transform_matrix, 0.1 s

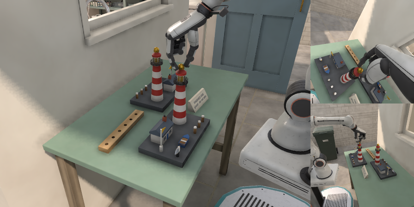R 466 179 286, -2 0 -100, 74 68 -2, 10, tips 10 45 176, 33 88 178, 9 63 99, -14 59 88, -31 58 79. Base. Camera -68 939 666, 57 -64 -51, -76 -65 -2
matrix: -0.677 0.735 -0.021 0.466 0.735 0.678 -0.003 0.179 0.012 -0.018 -1.000 0.286; gripper: 0.010; thumb: 0.010 0.045 0.176; index: 0.033 0.088 0.178; middle: 0.009 0.063 0.099; ring: -0.014 0.059 0.088; little: -0.031 0.058 0.079
base: 0.000 0.000 0.000

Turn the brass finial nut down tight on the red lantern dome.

matrix: -0.677 0.735 -0.021 0.466 0.736 0.677 -0.003 0.179 0.012 -0.018 -1.000 0.286; gripper: 0.000; thumb: 0.005 0.053 0.176; index: 0.039 0.080 0.178; little: -0.030 0.058 0.079
